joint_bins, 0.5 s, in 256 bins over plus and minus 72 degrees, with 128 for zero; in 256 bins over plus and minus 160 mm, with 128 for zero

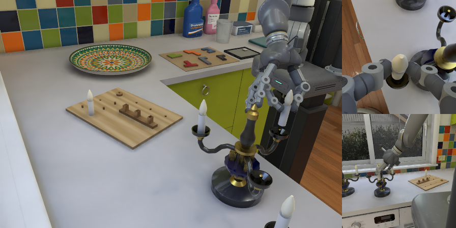R joints -37 -3 -7 140 70 32 -29, 402 341 242, 24 66 -71, 95 -31 2, 16, tips 0 -21 175, 30 95 177, 0 18 177, -30 94 176. Torso joints 835. Camera 1015 836 609, -40 -76 -50, -90 44 5

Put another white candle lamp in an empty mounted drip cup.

128 129 128 128 131 128 125 2 128 128 128 128 128 128 128 128 128 128 128 128 128
